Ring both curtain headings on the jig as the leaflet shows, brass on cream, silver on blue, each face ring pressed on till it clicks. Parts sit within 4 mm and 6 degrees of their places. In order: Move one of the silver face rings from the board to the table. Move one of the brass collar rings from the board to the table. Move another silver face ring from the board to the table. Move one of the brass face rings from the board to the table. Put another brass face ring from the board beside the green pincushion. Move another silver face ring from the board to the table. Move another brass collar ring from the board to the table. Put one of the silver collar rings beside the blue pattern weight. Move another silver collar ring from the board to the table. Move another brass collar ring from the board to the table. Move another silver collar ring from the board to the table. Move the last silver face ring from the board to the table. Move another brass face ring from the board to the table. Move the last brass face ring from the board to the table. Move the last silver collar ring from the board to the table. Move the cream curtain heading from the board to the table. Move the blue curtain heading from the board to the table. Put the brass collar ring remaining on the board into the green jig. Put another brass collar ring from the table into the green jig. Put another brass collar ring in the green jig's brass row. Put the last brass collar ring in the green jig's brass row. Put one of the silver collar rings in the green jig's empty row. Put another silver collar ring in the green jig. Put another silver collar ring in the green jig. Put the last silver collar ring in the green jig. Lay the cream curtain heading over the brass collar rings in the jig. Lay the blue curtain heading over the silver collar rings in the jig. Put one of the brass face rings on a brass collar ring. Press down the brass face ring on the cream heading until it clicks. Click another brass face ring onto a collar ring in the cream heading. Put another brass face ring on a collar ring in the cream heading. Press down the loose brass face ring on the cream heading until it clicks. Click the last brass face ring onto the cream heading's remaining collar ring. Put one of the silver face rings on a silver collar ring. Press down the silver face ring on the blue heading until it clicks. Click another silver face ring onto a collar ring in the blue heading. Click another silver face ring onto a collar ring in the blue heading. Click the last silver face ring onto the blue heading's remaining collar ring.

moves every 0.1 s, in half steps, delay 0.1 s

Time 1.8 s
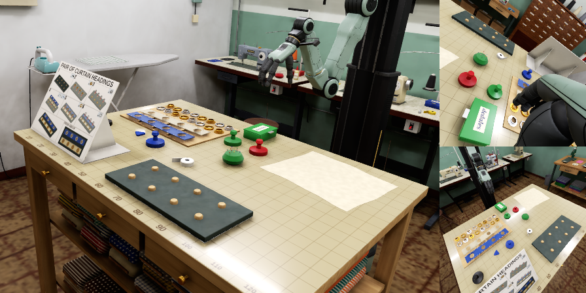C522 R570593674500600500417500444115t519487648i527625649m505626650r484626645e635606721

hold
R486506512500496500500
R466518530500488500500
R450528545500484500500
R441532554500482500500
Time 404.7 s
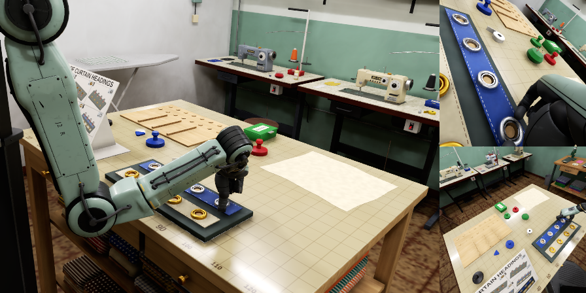C522 R513643495500600500511500599024t522526629i523585630m508554576r486551568e439616435

R500464500t499496500i499505500m500499506r500498505
R500462500t500498499m500498509r500499506
R500468500m500498509r500499506
R500482500m500500507r500499506
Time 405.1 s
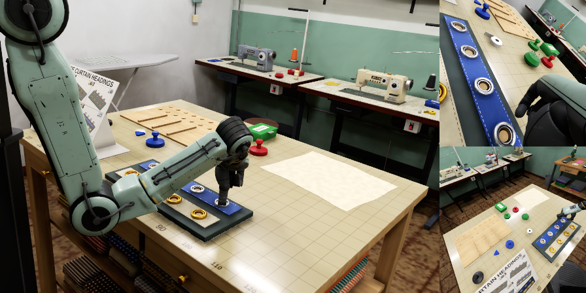C522 R513636495500600500512500599030t522522629i522590630m508552583r486550573e442616436

R500494500m500501505r500499505
Rr500499504
hold
hold
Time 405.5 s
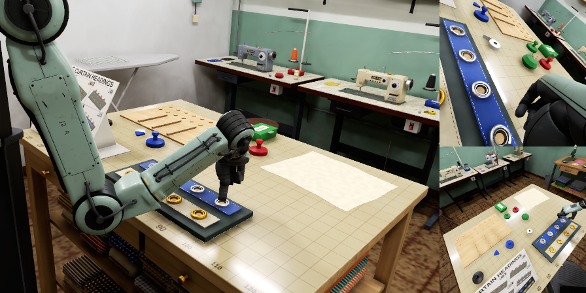C522 R513635495500600500512500599030t522522629i522590630m508553589r487549579e443615437

hold
hold
R500498500
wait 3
R499472514t498497506i499504506
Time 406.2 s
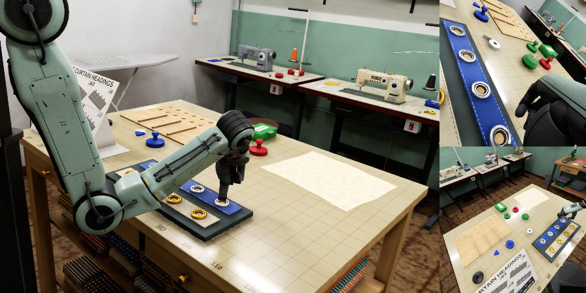C522 R513634496500600500512500599030t522522629i522590630m508553589r487549579e443615437

R499444532t496494512i498505510
R498440553t497491516i498509516
R495446571t499493513i499509513
R494448580t501490508
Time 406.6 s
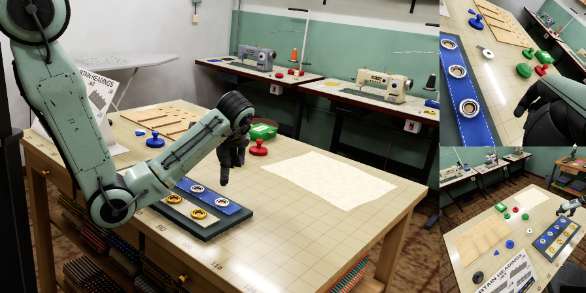C522 R512622506500600500512500599045t519513645i519601647m508553589r487549579e450613443

R494448580t502490504i500510503
R496446581t503488501i500511501
R496446581t502490500i500511500
R494448580t498493500
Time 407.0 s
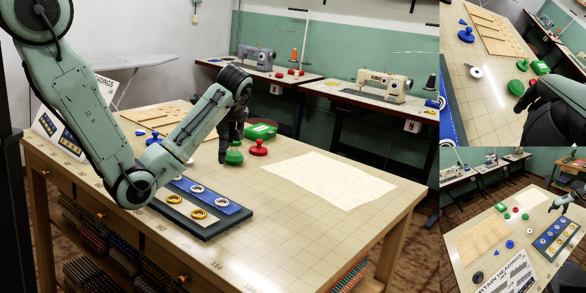C522 R511610525500600499511501599064t522500649i519613650m508553589r487549579e459607455

R495450575i500502500
R496456564
R496466549
R498482526
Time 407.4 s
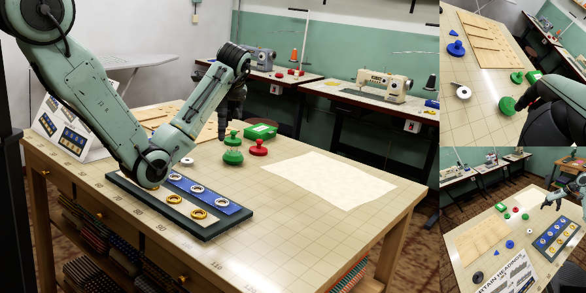C522 R510600540500600499511501599069t519496649i519616650m508553589r487549579e464600466

R500494507
hold
hold
hold
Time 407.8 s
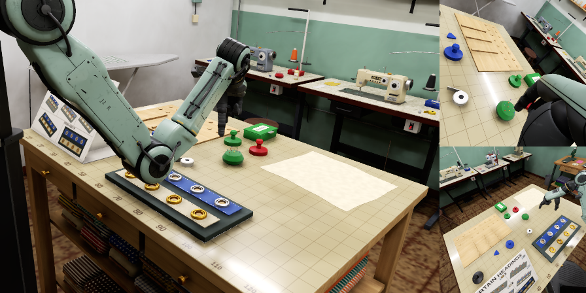C522 R510600540500600500512500599069t519496649i519616650m508553589r487549579e464600467

hold
hold
hold
hold
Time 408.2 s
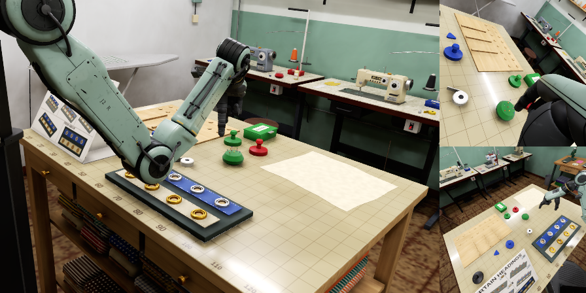C522 R510600540500600500512500599069t519496649i519616650m508553589r487549579e464600467

hold
hold
hold
hold
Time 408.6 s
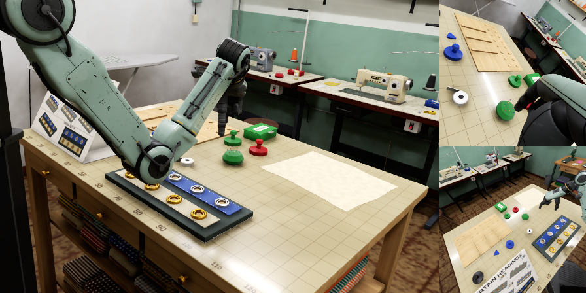C522 R510600540500600500512500599069t519496649i519616650m508553589r487549579e464600467

done
